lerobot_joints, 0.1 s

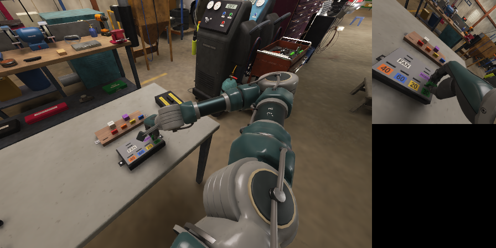R joints 110 90 -126 135 -143 59 -108, 437 -306 70, 10 -2 -99, 98 -19 10, 3, tips 15 37 124, 24 55 126, 7 55 125, -10 40 60, -21 40 54. Torso joints 667. Base. Camera 98 -71 549, 39 -57 -72, -82 -57 0
{"j1.pos": 110.1, "j2.pos": 90.0, "j3.pos": -126.3, "j4.pos": 134.7, "j5.pos": -143.1, "j6.pos": 59.1, "j7.pos": -107.6, "grip.pos": 4, "thumb_x.pos": 14.9, "thumb_y.pos": 36.7, "thumb_z.pos": 124.3, "index_x.pos": 24.0, "index_y.pos": 54.9, "index_z.pos": 126.0, "middle_x.pos": 7.4, "middle_y.pos": 55.3, "middle_z.pos": 124.9, "ring_x.pos": -9.5, "ring_y.pos": 40.0, "ring_z.pos": 60.1, "little_x.pos": -21.2, "little_y.pos": 40.2, "little_z.pos": 54.4, "t1.pos": 667.3, "forward.pos": 0.0, "left.pos": 0.0, "turn_left.pos": 0.0}

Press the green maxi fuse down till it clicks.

{"j1.pos": 110.1, "j2.pos": 90.0, "j3.pos": -126.4, "j4.pos": 134.6, "j5.pos": -143.1, "j6.pos": 59.0, "j7.pos": -107.7, "grip.pos": 0, "thumb_x.pos": 16.9, "thumb_y.pos": 57.9, "thumb_z.pos": 115.7, "index_x.pos": 21.0, "index_y.pos": 42.1, "index_z.pos": 120.9, "middle_x.pos": 6.0, "middle_y.pos": 45.6, "middle_z.pos": 120.0, "ring_x.pos": -9.6, "ring_y.pos": 40.1, "ring_z.pos": 57.9, "little_x.pos": -21.1, "little_y.pos": 40.7, "little_z.pos": 52.3, "t1.pos": 667.3, "forward.pos": 0.0, "left.pos": 0.0, "turn_left.pos": 0.0}
